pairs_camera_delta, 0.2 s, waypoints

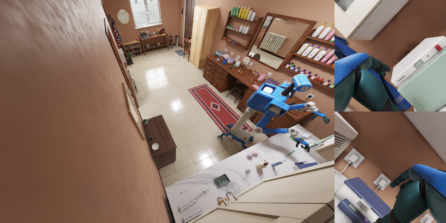R 1591 438 1312, 22 93 28, 20 23 -95, 57, tips 15 -2 125, 15 96 125, 6 43 74. L 1914 123 1405, 27 91 32, -31 -24 92, 96, tips 15 12 123, 21 -106 124, 4 -106 125. Base. Camera 1570, -6 -63 -77

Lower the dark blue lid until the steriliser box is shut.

R: position x=-4 y=-17 z=+3 rotation rx=+0.1 ry=+0.0 rz=+0.2 grip=+1 thumb thumb_x=+0 thumb_y=+0 thumb_z=+0 index index_x=+0 index_y=+1 index_z=+0 middle middle_x=+0 middle_y=+0 middle_z=+0 | L: position x=+0 y=+0 z=+0 thumb thumb_x=+0 thumb_y=+1 thumb_z=+0 index index_x=+0 index_y=+0 index_z=-1 middle middle_x=+0 middle_y=+0 middle_z=+0 | base forward=+0 left=+0 turn_left=+0.0
